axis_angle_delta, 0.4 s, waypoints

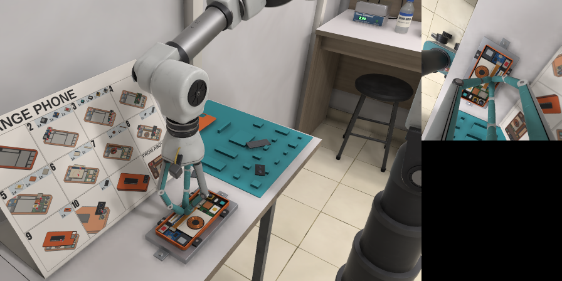R 401 212 49, 0 0 -100, 100 -5 0, 0, tips 0 -6 200, 5 3 200, -6 3 200. Base. Camera 50 680 626, 43 -70 -56, -84 -54 3

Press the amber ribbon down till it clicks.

position: -0.1 0.0 -1.4; rotation: 0.99 0.11 -0.03 0.3; gripper: 0.0; thumb: 0.0 0.6 -0.2; index: -0.8 -0.5 -0.3; middle: 0.8 -0.4 -0.3
base: 0.0 0.0 0.0
